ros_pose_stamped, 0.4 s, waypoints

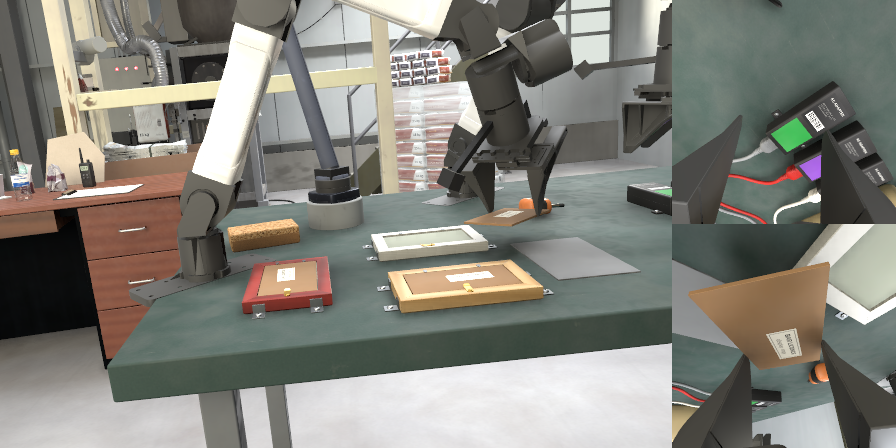R 338 32 55, -4 48 -88, -99 -12 -2, 67. L 398 294 110, -6 -3 -100, -6 100 -2, 75. Camera 769 -663 232, -74 64 -22, 66 74 -9
right_pose: {position: {x: 0.3381, y: 0.0316, z: 0.0553}, orientation: {x: -0.728, y: 0.640, z: 0.176, w: 0.172}}
right_gripper: {position: 0.0669}
left_pose: {position: {x: 0.3984, y: 0.2937, z: 0.1099}, orientation: {x: 0.029, y: -0.999, z: 0.012, w: 0.029}}
left_gripper: {position: 0.0750}

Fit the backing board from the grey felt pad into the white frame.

right_pose: {position: {x: 0.2913, y: -0.0079, z: 0.0691}, orientation: {x: -0.575, y: 0.783, z: 0.103, w: 0.213}}
right_gripper: {position: 0.0630}
left_pose: {position: {x: 0.3984, y: 0.2936, z: 0.1099}, orientation: {x: 0.029, y: -0.999, z: 0.012, w: 0.029}}
